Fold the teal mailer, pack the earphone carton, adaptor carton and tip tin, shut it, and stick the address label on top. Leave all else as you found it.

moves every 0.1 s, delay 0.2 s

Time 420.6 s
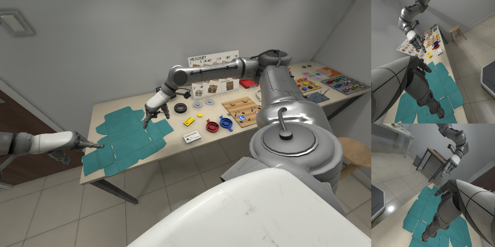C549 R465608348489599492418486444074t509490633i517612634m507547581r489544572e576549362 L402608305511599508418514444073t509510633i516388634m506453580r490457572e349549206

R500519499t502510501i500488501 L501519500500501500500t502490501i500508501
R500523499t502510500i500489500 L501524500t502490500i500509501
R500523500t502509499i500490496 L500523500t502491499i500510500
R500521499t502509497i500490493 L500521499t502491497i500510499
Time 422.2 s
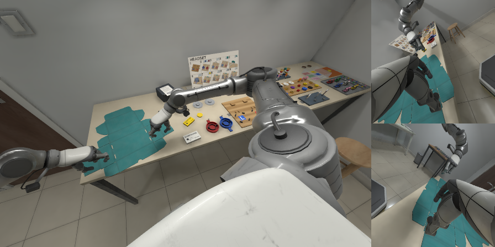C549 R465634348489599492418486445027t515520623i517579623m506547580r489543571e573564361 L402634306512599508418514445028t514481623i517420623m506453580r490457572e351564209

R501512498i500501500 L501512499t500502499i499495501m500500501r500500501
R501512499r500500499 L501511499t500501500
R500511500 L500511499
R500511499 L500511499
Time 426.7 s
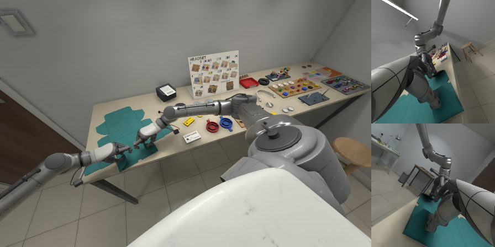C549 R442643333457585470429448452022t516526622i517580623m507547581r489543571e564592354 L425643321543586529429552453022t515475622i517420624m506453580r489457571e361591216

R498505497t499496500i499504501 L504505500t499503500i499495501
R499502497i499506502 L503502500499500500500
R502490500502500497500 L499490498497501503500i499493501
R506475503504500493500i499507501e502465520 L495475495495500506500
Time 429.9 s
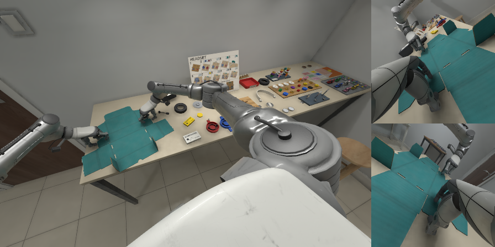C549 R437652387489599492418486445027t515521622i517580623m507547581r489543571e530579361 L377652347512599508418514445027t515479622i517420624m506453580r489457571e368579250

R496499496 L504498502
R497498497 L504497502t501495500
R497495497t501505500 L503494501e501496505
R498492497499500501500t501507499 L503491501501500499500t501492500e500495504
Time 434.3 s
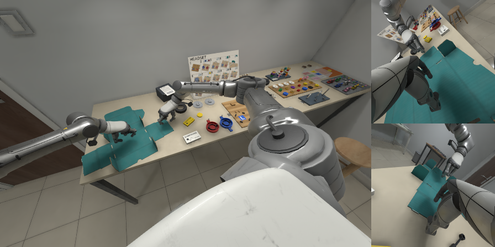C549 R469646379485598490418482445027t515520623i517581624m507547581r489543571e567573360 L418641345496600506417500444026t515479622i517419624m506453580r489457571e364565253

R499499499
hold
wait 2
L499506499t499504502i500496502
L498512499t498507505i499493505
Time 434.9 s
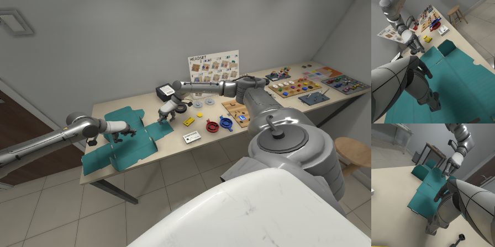C549 R468646379485598490418482445027t515520623i517581624m507547581r489543571e566573360 L418641345496600506417500444026t515479622i517419624m506453580r489457571e364565253

R499499499 L498513499t498510508i500492507
L498512499t497511509i500493508
L499510498t498510506i501492506
R500500498 L500508498t499505503i500494504
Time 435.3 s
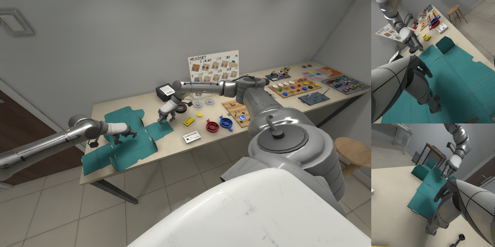C549 R468646379485598490418482445027t515520623i517581624m507547581r489543571e566573360 L417645346496600506417500444037t513486627i516412629m506453580r489457571e365568253

R499505498500501501500 L500506499
R498510498499501501500 L500505499t500499500
R498512499499500502500 L500507499t500499500i500498500
R497513499499500502500 L500509499t500500499e503502503
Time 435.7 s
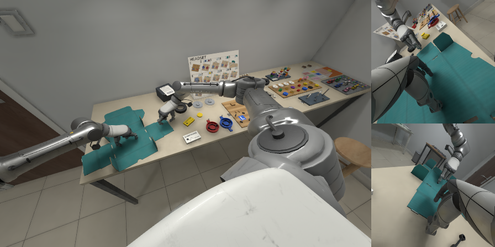C549 R468647379485598490418482445027t515520623i517581624m507547581r489543571e566574360 L417649346497600506417501444050t511495634i516405635m506453580r489457571e366570253

R497508498 L499510499t500499500
R496502498 Lt500499500i500497500
R495502497 Lt500499501i500496500
R495502496
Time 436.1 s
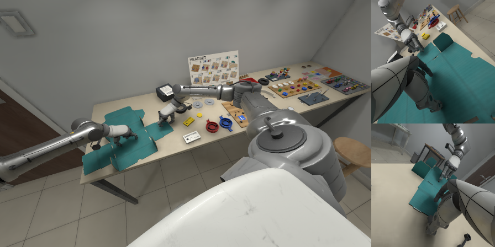C549 R467651380483598489418479446027t515521622i517581624m507547581r489543571e564578360 L416649347497600507417502445050t511495633i516405635m506453580r489457571e366571254

R495502496t500501501
R495502496 Li499495500
R495500497t501504501
R496498497t501506501 Li499494500
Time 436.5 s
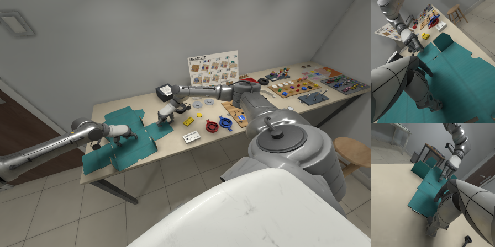C549 R465651379483598489418480446030t514518622i517581624m507547581r489543571e563578360 L416649347497600507417501444050t511495634i516406635m506453580r489457571e365570255

R496496498t501507500
R496495498499500502500t501509500 Li499493499
R496492498498500503500t502510499 Lt500498500i499492499
R496490497498499503500t502511498
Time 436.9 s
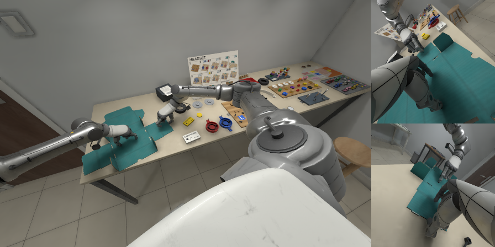C549 R465650378483598489418480446032t514516623i517581624m507547581r489543571e563577360 L416649347497600507417501445050t511495634i516406636m506453580r489457571e365570254

R495488497497499504500t502513498
R494487497496500505500t502514497 Li500492500
R494488496496500506500t503515497 Lt500498501
R493488495495499508500t503516497e499504499
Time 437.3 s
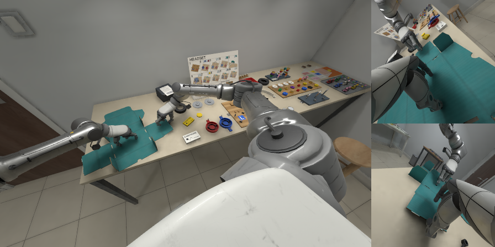C549 R464647378479597486419475447033t514515623i517581624m507547581r489543571e564577360 L416649347497600507417501445050t511495634i516405635m506453580r489457571e365570254

R491488494494499509500t503517497 Li500492499
R491488494494499509500 Lt501489500i501504500r500500499
R492489492493499510500t502513498 Lt502473499i502521500m500500497r500500497
R492490492493500510500 Lt503457495i503538496
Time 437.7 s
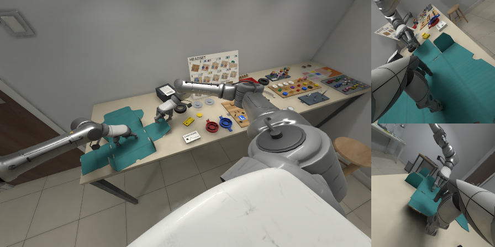C549 R462641377469593480422464449027t515520621i517581624m507547581r489543571e566578359 L416649347497600507417501445055t510499634i516402636m506453580r489457571e365570254

R496492495t501507501 Lt504456493i504541494m500500496r500500497
R502492500499500501500t499498502 Lt501476496i503525496m500500497r500500497
R506489503501500499500t498491502 Lt495530503i500479501m500500502r500500503
R506490503501500498500t498490502 Lt494537505i499466502m500500505
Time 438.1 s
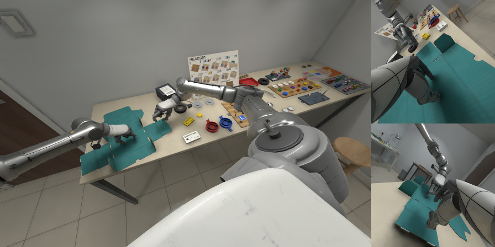C549 R460636375459587473427451452015t517532620i517581624m507547581r489543571e566582357 L417649347497600507417502445009t516464631i516424634m507453576r489457568e366570254

R508501505503500494500t499493501 Lt494534503i499461501m500501504
R509513507505500491500 Lt496528500i500469497m500500502
R508518506506500491500 Lt496528499i500495499
R505519504506500491500t500499500e494494504 Lt496529498i500509501
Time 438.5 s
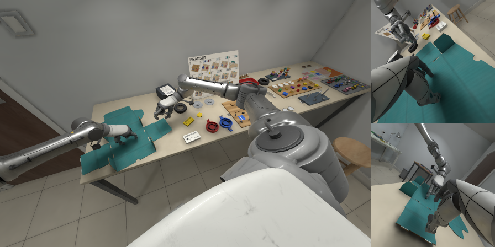C549 R463634377463590475425455451025t515523622i517581624m507547581r489543571e568579359 L417649347497600507417501445035t514478633i516400635m507453579r489457571e366570255

R502519501506500492500 Lt497523497i500512502
R500518500505500493500 Lt498517497i500509501
R499518498504500494500 Lt501495501i500513502
R499517498503500496500 Lt502489502i501515502
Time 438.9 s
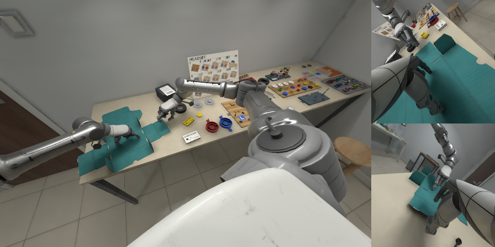C549 R466643379475595483421470447026t515521622i517581624m507547581r489543571e567576359 L417649347496600506417500445067t509506632i516393634m507453580r489457571e366570254

R499510498502500498500 Lt502485502i501517502
Lt502484501i501518502
R499499499 Lt502484501i501518502
Lt502485501i501517502
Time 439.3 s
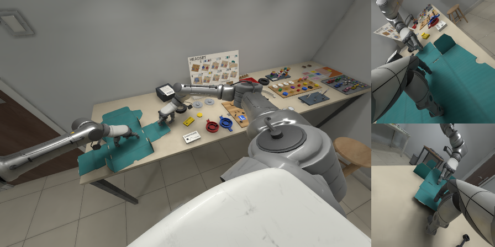C549 R467650379481597487419477446027t515521622i517581624m507547581r489543571e565578359 L416649347497600507417501445065t510506632i516396634m507453580r489457571e366570254

R499500499 Li502517501
R495501497
R491502494500501500500 Lt502489501i502516501
R489503493 Li502516501
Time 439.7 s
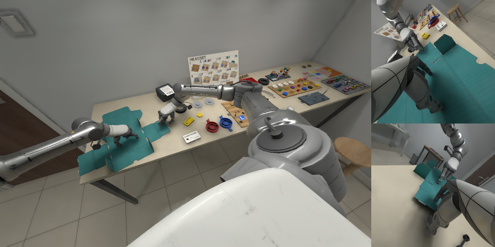C549 R466650379481597487419477446027t515521622i517581624m507547581r489543571e565578360 L417649347497600507417501445055t511498633i515401635m507453580r489457571e366570254

R489503493500501500500 Lt502489501
R487500492499501502500 Lt502488500
R486497491497500505500e493506499
R485494490495500507500e494508498
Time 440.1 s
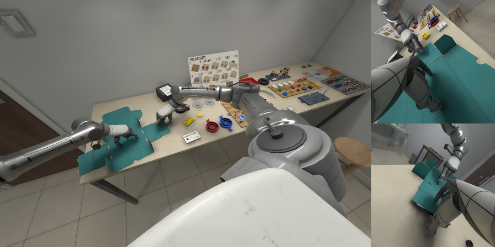C549 R462651377481597487418477447027t515521622i517581624m507547581r489543571e563579360 L417649347497600507417501445052t511497634i516403636m507453580r489457571e366570254

R486490491495500508500e496509497 Li502514500
R488486491495500509500e498508497 Lt501491501
R487482492495500509500 Li502513500
R486478491495500507500t500503500
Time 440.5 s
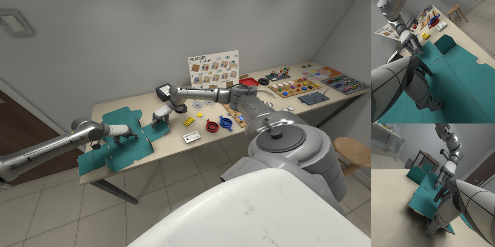C549 R456648373472594482421467449028t515519622i517581624m507547581r489543571e561582359 L417649347497600507417501445049t511494633i516404636m507453580r489457571e366570254

R485475490496500505500t501504500
R483473488498500503500 Li502511500
R481473487499500502500
R478476486500500500500t501504500e489488507 Li502510500
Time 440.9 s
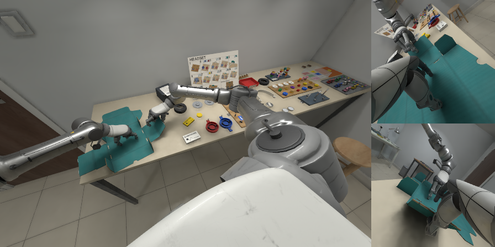C549 R450639369462589476425455452029t514519622i517581624m507547581r489543571e561583358 L416649347497600507417501444048t511494634i516406636m507453580r489457571e366570254

R475480484501500498500
R473484483t501504499r500500501 Li502509500
R472489482
R471493481499500502500 L499510496t501492501i502508501
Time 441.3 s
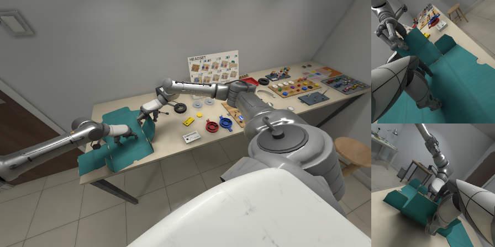C549 R441629364462589476425455452028t515520622i517581624m507547581r489544571e557578361 L416649347496600507417501444048t511494634i516406635m507453580r489457571e366570254

R474495483498500503500e481503501 Lt501493501
R493490492500500501500t501507499r500499500 Lt501493500
R514484501502500498500 Li502507501
R526482502503499496500t501508499r500499499 Lt501494500
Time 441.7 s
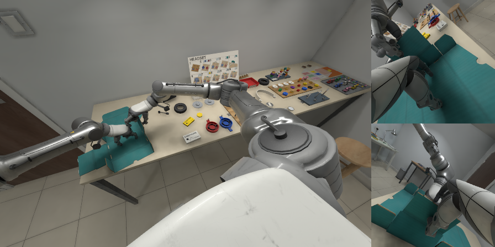C549 R430625356461589475425454452031t514517622i517581624m507547581r489544572e549577362 L417649347496600507417501444047t511493634i517406636m507453580r489457571e366570254

R528484498503499494500t501504500 Lt501495500i502507500
R529487485505499492500
R530493471508499490500t500501500 Lt501496500i501506500
R530505464509500491500t500499500e521473500
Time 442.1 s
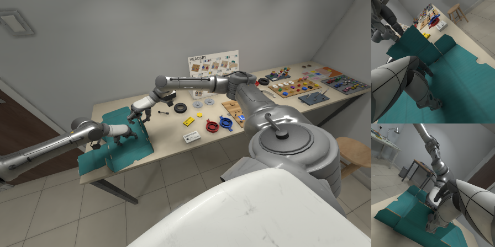C549 R439618356467592478423460450023t516525622i517581624m507547581r489543572e557569364 L416649347497600507417501444047t511493634i517405636m507453580r489457571e366570254

R527519465509500494500t499496501e518485498 Li501505501
R520533473506500497500e512505496
R512540483503500499500e504518496 Li501504501
R505528492502500500500t500498500 Lt500497501
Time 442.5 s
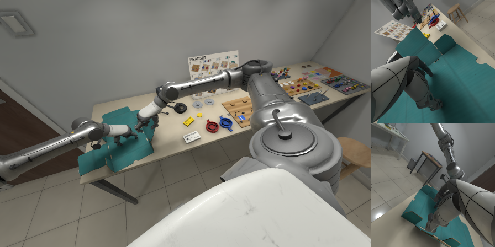C549 R452621343478597491420477445023t515525622i517581624m507547581r489543571e567558364 L416649347496600507417501444047t511493634i516405635m507453580r489457571e366570255

hold
Li501503500
hold
Lt500497500i501502500
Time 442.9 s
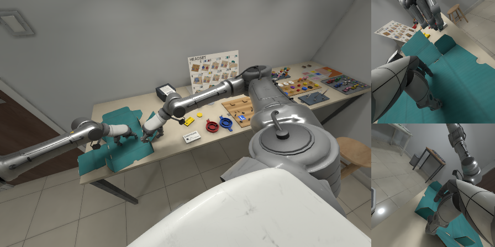C549 R456632339479598494419479445027t515521623i517581624m507547581r489543571e569563363 L416649347497600507417501444047t511493634i516406636m507453580r489457571e366570254

Lt500498500
R499500500 Li501501501
R499501500
Lt500499500
Li501500500
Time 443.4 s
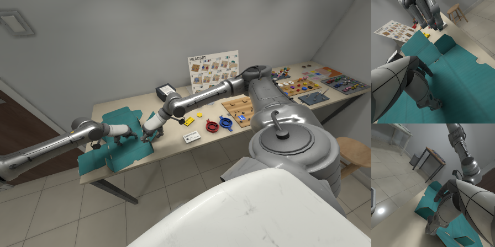C549 R456632339479598494419479445027t515521622i517581624m507547581r489543571e569563363 L416649347496600507417501445047t511493634i516405636m507453580r489457571e366570255

hold
Li501499500
R498502499t501504500i501496500 Lt500500499
R496507498t501505500i501495500
R495511497t501505500i501495500 Li502499500
R495512497t501505500i500495500 Lt500501501i502498500
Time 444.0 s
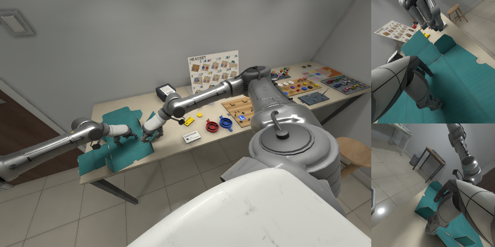C549 R455633339479598494419479445024t515523622i517578624m507547581r489543571e568563363 L416649347497600507417501445047t511493633i516405636m507453580r489457571e366570255

R495512497500501500500t501505500i500495500
R495512497t501505500i501495500 Li501498500
R495512497t501505500i501495500
R494511497500501500500t501505500i501495500
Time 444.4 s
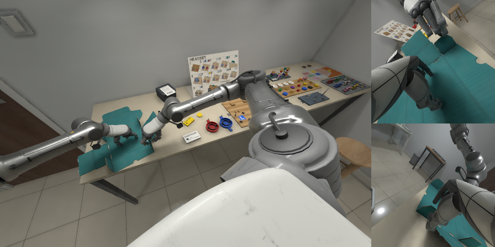C549 R453639338479598494419479445014t516529622i518572624m507547580r489543571e566567362 L416649347496600507417501444047t511493634i517405635m507453580r489457571e366570254

R495508498t501505500i500495500 Li501497500
R498504499t501505500i500495500 Lt500502500
Rt501505500i500495500
Rt501505500i501495500 Li501497500
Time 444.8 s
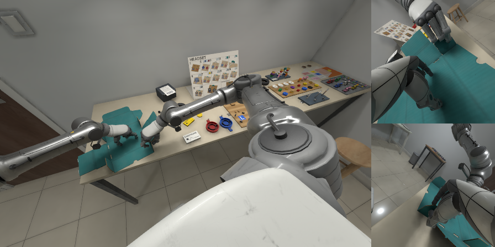C549 R451643337479598494418479446005t517535622i519566624m507547580r489543571e564571362 L416649347496600507417501444047t512493634i516405635m507453580r489457571e366570255

Rt501505500i501494500 Lt500503500i501496500
Rt501505500i501494500
Rt501505500i500494500
Rt500503499i500497498m500500499
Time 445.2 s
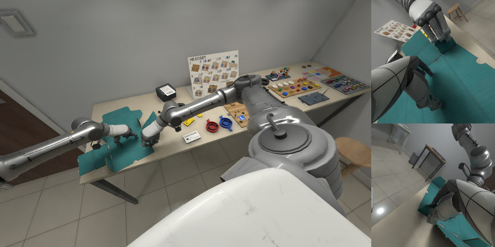C549 R451643337479598494418479446000t518541623i519560624m507547580r489543571e564572362 L416649347496600507417501444047t511493634i516405635m507453580r489457571e366570255

Rt501508496i502492494m500500497r500501497 Lt500504500
R499500499t502514493i503487491m500500496r500500497 Li500495501
R498499500t501515493r500500497
R498496501499500500500t501515493i501487492m500500497r500500497 Lt499504500
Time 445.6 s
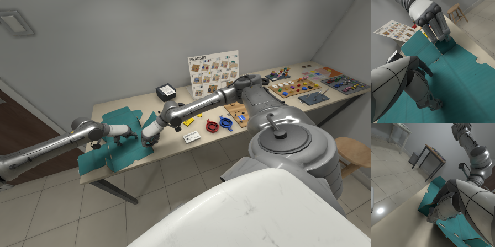C549 R451643337479598494418479446000t518542622i520558624m507547578r489544570e564572362 L416649347496600507417501444047t511493634i516405635m507453580r489457571e366570255

R497494504498500499500t502515494m500500497r500500497 Li501494499
R496493505t502515493m500500497r500500497
R494492506498499499500t502516493m500500497r500501497 Li501493499
R493492507497499498500 Lt499505499i501493499
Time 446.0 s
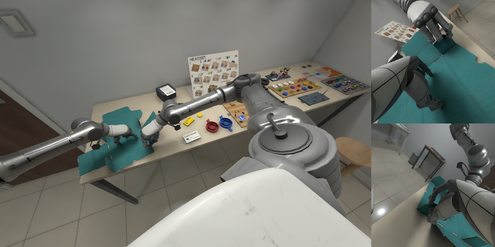C549 R451642339480598493418479447000t518542623i528556623m507547574r489543566e563571362 L416649347497600507417501445048t511493634i516405636m507453580r489457571e366570254

R492491510497499498500m500500497r500501497
R491492513497499498500 Li501493499
R489493515496499498500t505517492i494487492m500500497r500501498
R487495517496499498500t505517492m500501498e482499503 Lt499504500
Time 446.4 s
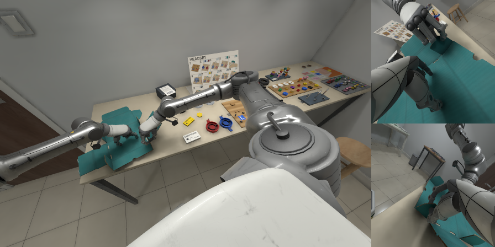C549 R448640342483598488417479448000t518542623i529556623m507547571r489545562e560568363 L416649347496600507417501445051t511494633i516401635m507453580r489457571e366570254

R487497517t505517492m500501498r500501499 Lt500502500i502500500
R487501517498500499500t505517492i501489494m500501499r500501499 Li502501501
R488504517t505517492i502490495 Lt500500501i502503501
R489507515t505516492 Lt500499501i502504501
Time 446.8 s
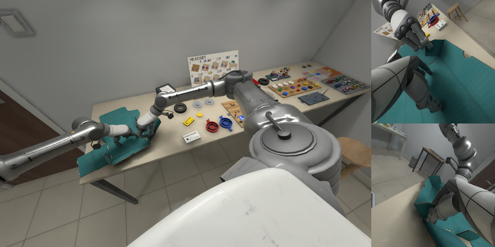C549 R444638349486598484417479448000t518542623i520557623m507548568r489546561e554568365 L416649347496600507417500444054t511496633i515398634m507453580r489457571e366570255

R491509513t505516492 Li502505501
R492510512t505516493i502488494 Lt500498500i502505501
R495509509t505515493 Li502506501
Rt505515494 Lt500497500i502507501
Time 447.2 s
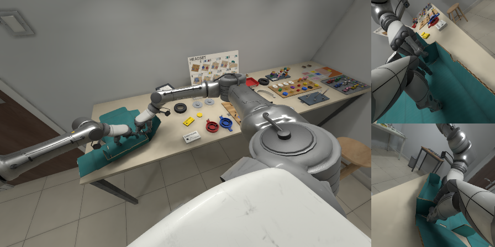C549 R439641355486597482417479449000t519543622i519558624m507548568r489546560e548571364 L416649347496600507417500445054t511496634i516399635m507453580r489457571e366570255

Rt505514493 Li503508501
Rt505514493 Li503509501
Rt505514493 Lt501496501i503510501
Rt502507497i501493497 Li503511501
R500501500t500500501i500499500 Li502511501
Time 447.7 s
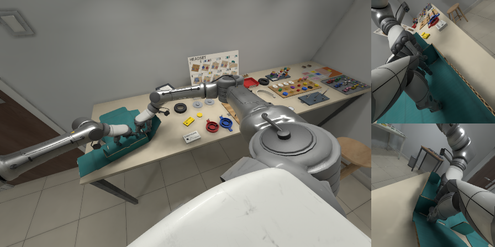C549 R439642357486597483417479449000t519544622i519558624m507548568r489546560e546573364 L416649347496600507417501444053t511496633i516400635m507453580r489457571e366570255

Rt500499500i500501500 Lt501495501
R500500500 Li502511502
R494496510506500503500t500499500i500501500 Li502512501
R483490526515500509500t500499500i500501500e495493502 Lt501494500
R476487536520500513500t499495500i499505500m500500502r500499502
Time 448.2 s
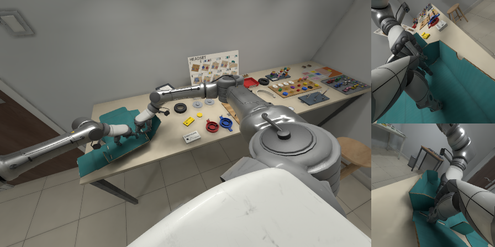C549 R438642357485598484417479448000t518542622i519560624m507548568r489546560e546573364 L417649347496600507417501445053t511496634i517401635m507453580r489457571e366570255

R475488538519500512500t499492500i499508500m500499506r500498505 Li501512501
R477495535t498489500i499510499m500498508r500499506 Lt501493501
R480504531500500499500t498491500i499508499m500499508r500499506 Li501513501
R482511527492500494500m500500506r500499506
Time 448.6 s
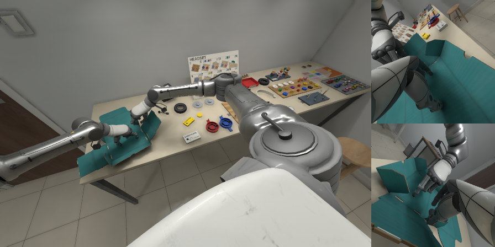C549 R428637374470595508420480443004t517536622i518566624m507548572r489545564e544571364 L417649347497600507417501445052t511496633i517402635m507453580r489457571e366570254

R483514524486500491500 Lt501492501
R488511516488501492500m500500502
R495505506494501496500r500500501 Lt501492500
R500500501 Lt501492500
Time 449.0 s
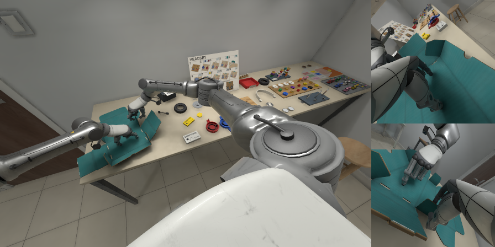C549 R421642384478597494419479446015t516529622i518573623m507547579r489544571e525575361 L417649347497600507417501445052t511496634i516403636m507453580r489457571e366570254

Lt501492500i501513500
hold
hold
R494499502501496500500t500502500i500499500
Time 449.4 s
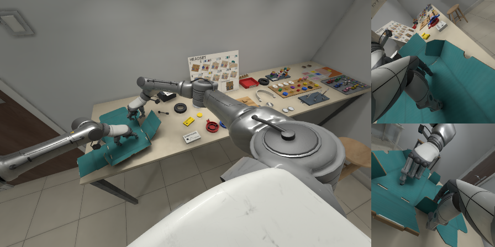C549 R420643385480598491418479447015t516529622i518573623m507547580r489544571e519576360 L417649347497600507417501445051t511496634i516403635m507453580r489457571e366570254

R489499504501493500500t501505500i501496500 Lt501491500
R491500501
Rt501505500i501496500
Rt501505500i500496500
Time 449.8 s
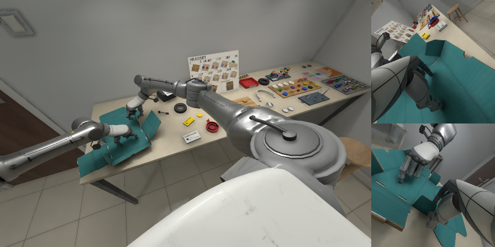C549 R418643386481598491421479442011t517532622i518570623m507547580r489544571e513575358 L417649347497600507417501445050t511495634i516404635m507453580r489457571e366570254

Rt501505500i500496500 Li502511501
Rt501505500i500496500 Li502510501
Rt501505500i501496500 Lt501491501
Rt501505500i501496500
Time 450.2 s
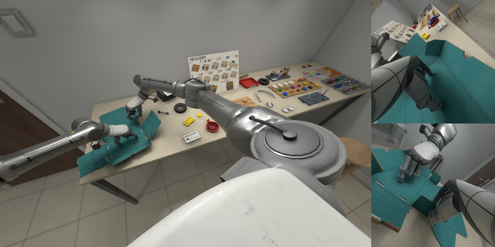C549 R417643386481598491421479442002t518538622i519566623m507547580r489544571e511575358 L417649347497600507417501445049t511495634i516405636m507453580r489457571e366570254

R501499499t501505500i500496500
R502497497502500501500t501505500i500496500 Li501509500
R503495495504500502500i500496500
R504494494504500503500t500502499i500498499e518497506
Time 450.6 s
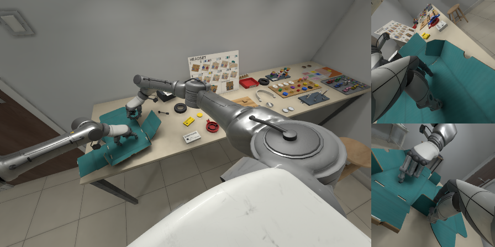C549 R418643386481598491421479442000t518543622i519561624m507547580r489544571e511575358 L417649347497600507417501444049t511494634i516404636m507453580r489457571e366570254

R505494493505500504500t501508496i502492495m500500498r500500498
R507493490507500505500t501513494i502488493m500500496r500500497
R509492488508499506500t501515493i502487492r500500497 Li501508500
R511493484509499507500t502515493i503487493m500500497r500500497 Lt501492500
